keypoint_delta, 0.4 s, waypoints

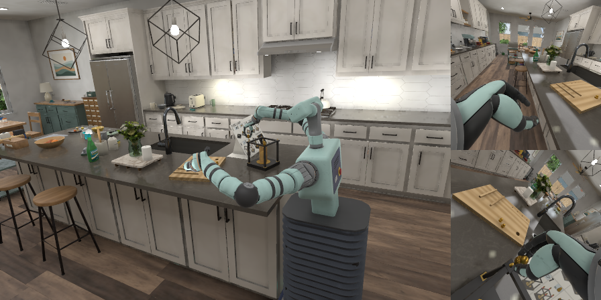R 130 555 1984, 0 100 0, -89 0 46, 12, tips 12 26 104, 20 51 105, 5 51 105. L -186 536 1349, 21 64 74, 96 0 -27, 13, tips 13 -21 104, 13 -58 106, 6 -37 62. Base. Camera 786, -2 31 95, 100 6 0

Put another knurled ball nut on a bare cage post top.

R500504500488500507511501495t501509498i499497499m500496498 L500500500496500501505500499t500501500i500501500m500500500 B500500500
